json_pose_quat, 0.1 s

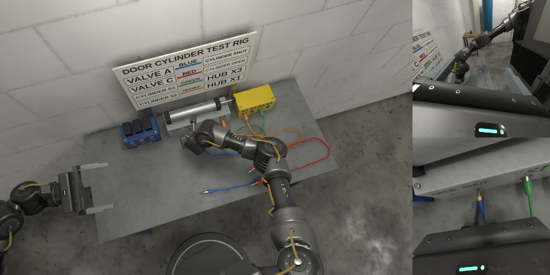R 655 -231 909, 49 -8 -87, -16 -99 0, 13. L 487 94 1282, -27 -96 -10, -91 28 -30, 110. Base. Camera 232 -115 2052, 32 -14 -94, -44 -90 -1
{"right": {"position": [0.655, -0.231, 0.909], "rotation": [0.021, 0.964, -0.078, 0.254], "gripper": 0.013}, "left": {"position": [0.487, 0.094, 1.282], "rotation": [0.464, 0.353, -0.654, 0.483], "gripper": 0.110}, "base": [0.000, 0.000, 0.000]}

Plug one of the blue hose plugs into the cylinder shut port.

{"right": {"position": [0.670, -0.232, 0.909], "rotation": [0.020, 0.963, -0.078, 0.257], "gripper": 0.000}, "left": {"position": [0.488, 0.094, 1.282]}}
